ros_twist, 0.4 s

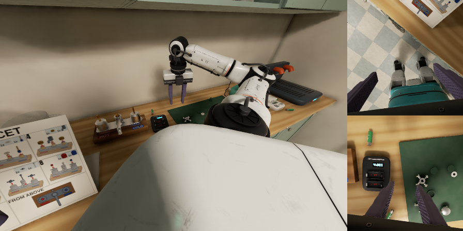R 250 -589 161, 5 -11 -99, -88 -47 1, 50. L 304 28 324, 0 0 -100, 0 -100 0, 128. Base. Head -71 39. Camera 97 -81 495, 25 -73 -63, -95 -32 0

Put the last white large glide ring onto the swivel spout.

right_twist: {linear: {x: -0.236, y: -0.115, z: -0.070}, angular: {x: 0.18, y: 0.09, z: 0.05}}
right_gripper: {position: 0.050}
left_twist: {linear: {x: 0.000, y: 0.000, z: 0.000}, angular: {x: 0.00, y: 0.00, z: 0.00}}
left_gripper: {position: 0.128}
cmd_vel: {linear: {x: 0.000, y: 0.000}, angular: {z: 0.000}}
head: {pan: 0.00, tilt: 0.00}
